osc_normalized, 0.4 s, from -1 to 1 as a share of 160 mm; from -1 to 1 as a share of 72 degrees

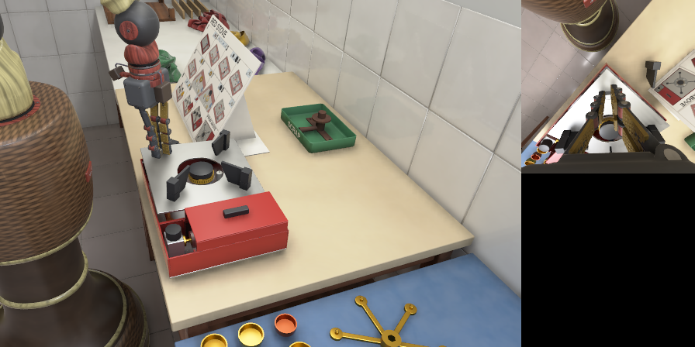R 391 -97 112, 6 0 -100, 54 84 3, 11. Base. Camera 473 -925 632, 15 80 -58, 99 -15 5

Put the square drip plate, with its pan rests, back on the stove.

[0.002, 0.000, -0.063, 0.002, -0.001, 0.003, 1.00, 0.000, 0.000, 0.000]
